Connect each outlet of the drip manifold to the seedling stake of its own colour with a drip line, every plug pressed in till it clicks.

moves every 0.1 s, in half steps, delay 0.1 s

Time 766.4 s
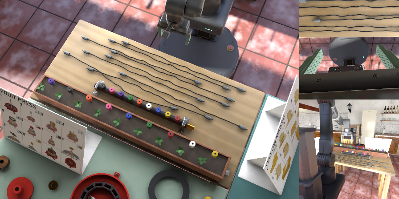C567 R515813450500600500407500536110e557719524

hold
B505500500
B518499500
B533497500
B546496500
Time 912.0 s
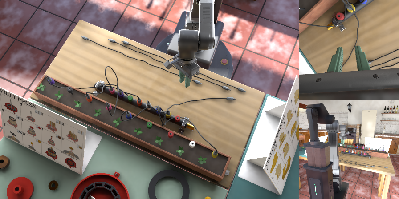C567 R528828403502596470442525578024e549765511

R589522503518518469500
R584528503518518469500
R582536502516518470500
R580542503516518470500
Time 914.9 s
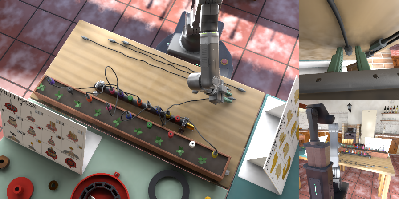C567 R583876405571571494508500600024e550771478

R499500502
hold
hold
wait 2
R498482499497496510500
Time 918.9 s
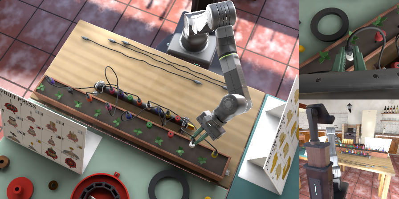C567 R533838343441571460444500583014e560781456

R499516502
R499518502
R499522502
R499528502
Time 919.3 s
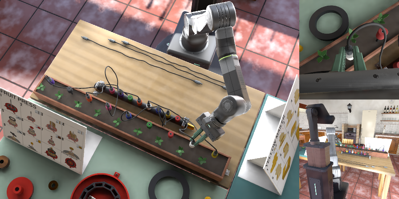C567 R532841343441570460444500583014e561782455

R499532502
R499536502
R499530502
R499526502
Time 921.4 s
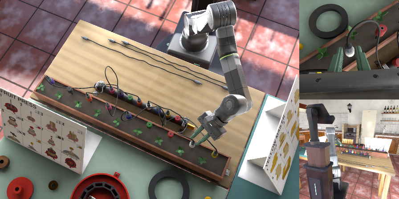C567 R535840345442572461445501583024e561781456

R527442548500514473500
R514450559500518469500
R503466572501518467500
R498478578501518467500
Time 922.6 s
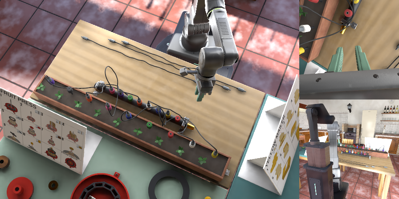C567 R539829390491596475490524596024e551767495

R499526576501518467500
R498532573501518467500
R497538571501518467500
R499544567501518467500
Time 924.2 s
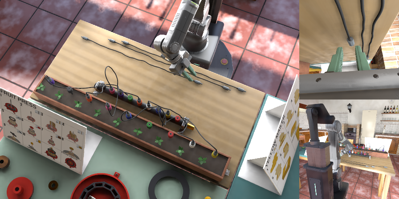C567 R540868430559571462553501585024e548765509

R500498500500500500500
hold
R503500499500498500500
R509502496500492500500
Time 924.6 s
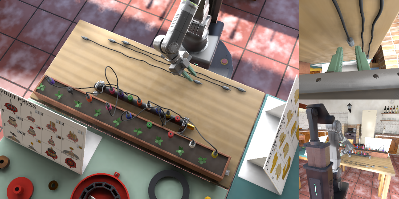C567 R540868430560571462553500585024e547765508

R517504493500486500500
R522514491500484500500
R525524491500484500500
R519526494
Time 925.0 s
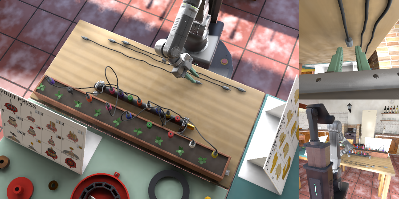C567 R543871428563571468545500589024e546766505

R511524497500496500500
R505516498
R501510498
hold
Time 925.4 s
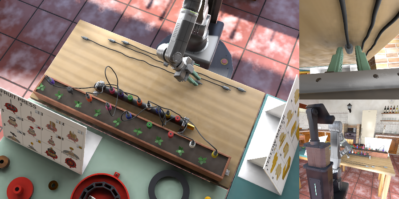C567 R546875427564571471542500591024e544766499

hold
R502500501500500500476
hold
hold
hold
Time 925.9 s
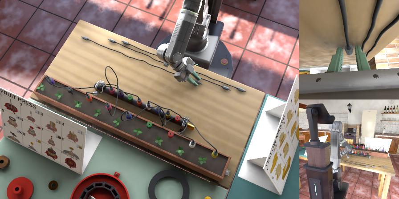C567 R546876427564571471542500591017e543766499

hold
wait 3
R497480501497494510500
R491458500494488517500
R479432501490482524500
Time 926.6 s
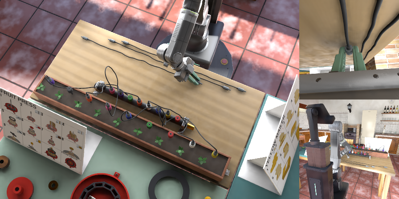C567 R545873427562573471539503592014e546766504

R462412499490480528500
R452404498491478531500
R444406496489478530500
R435412496490478528500
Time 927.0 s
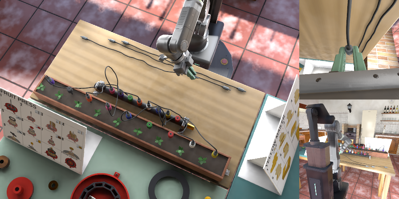C567 R538857427551582474525515596014e550765514

R430416495490478528500
R424424494491478531500
R420428494491476531500
R413434493489476530500
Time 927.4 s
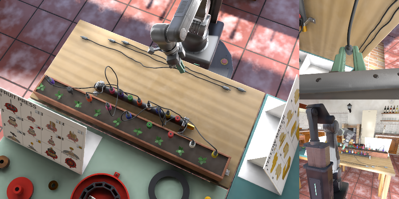C567 R523838426537589474504526596014e551765517

R407442492489478530500
R402452494491478531500
R400458493491478531500
R396466491489478530500
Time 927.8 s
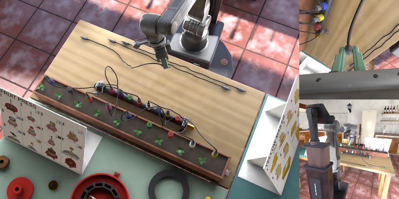C567 R503826424521594472481532593014e550765513

R394474492489478530500
R391484493489478530500
R391490493488480532500
R391500493488480532500
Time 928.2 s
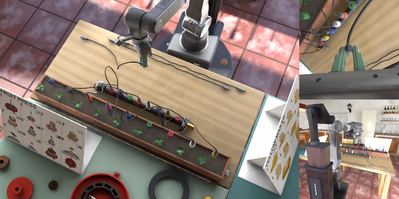C567 R480819422505594466458533585014e545766506

R391506493490478533500
R392518491491478531500
R395528490489478530500
R403544492489478530500
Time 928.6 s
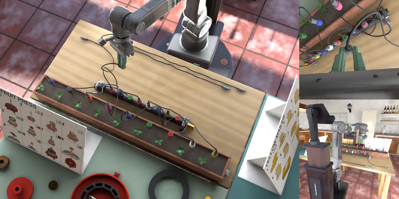C567 R456821421490591459438527574014e537767500

R413560493488478532500
R430580495488478532500
R448592496488478532500
R471592496489478530500
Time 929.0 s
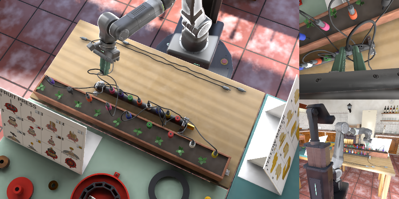C567 R437833419478583449422517560014e529768495

R488584498490480528500
R497560501490484524500
R501536503493488519500
R504516502496492512500
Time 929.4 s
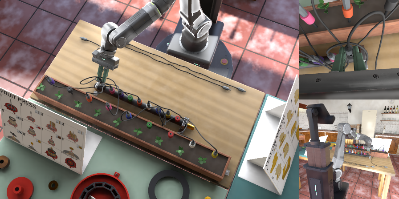C567 R432850419470573439412503547014e526769494

hold
R502500501
hold
R502500501
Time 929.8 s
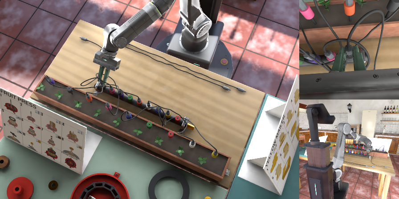C567 R432853419469571436410500544014e525769494

R503504504497500501500
R502510505496500503500
R500512504
R502510501498500499500
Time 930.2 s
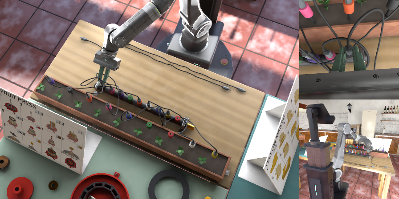C567 R432854419468569435410500544014e525769494

R506506489
R508500480
R508498475
R508498475
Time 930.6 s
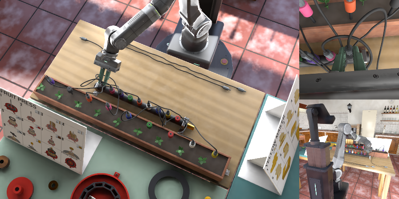C567 R433856417469569435410501544014e524770493

R506500485
hold
R501492503
R501480507
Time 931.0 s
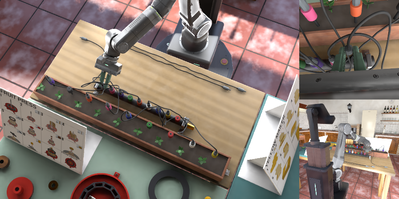C567 R434856414469569435410500544014e524770492

R496478521
R493486530
R495496522
hold
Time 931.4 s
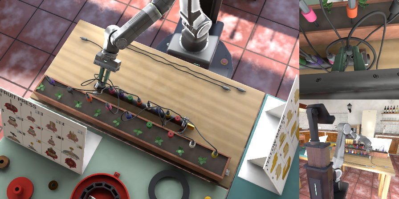C567 R433853418469569435410501544014e525769494

hold
R503500499
hold
hold
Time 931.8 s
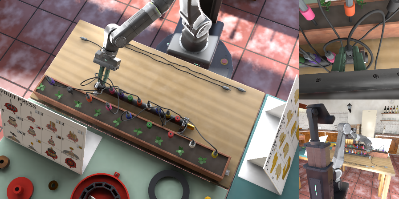C567 R433853419469569435410500544014e525769494

hold
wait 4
R502506501
R502514501
R502518501
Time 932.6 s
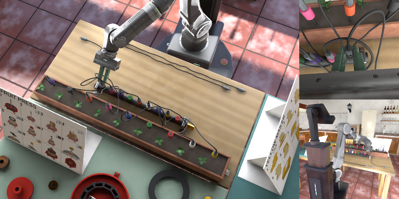C567 R433853419469569435410500544014e525769494

R502518501
R502520501
R502524501
R502530501
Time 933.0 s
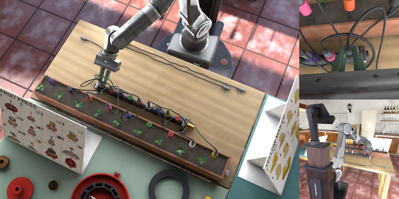C567 R432857419468569434410500544014e524770493

R503534499503500499500
R503534499
hold
R503520499
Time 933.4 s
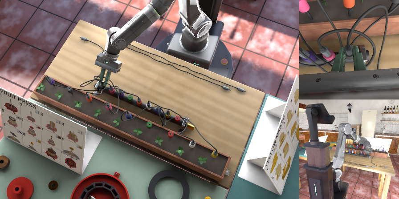C567 R433859419467567434410499544014e523770493

R503512499
R503504499
R503498499
R502496501
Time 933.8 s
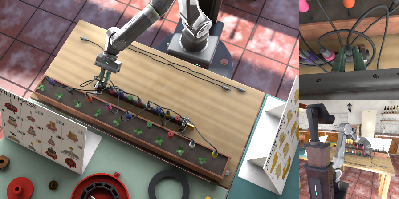C567 R432859419468569435410500544014e523770493

hold
hold
R504496502500500500510
hold
hold
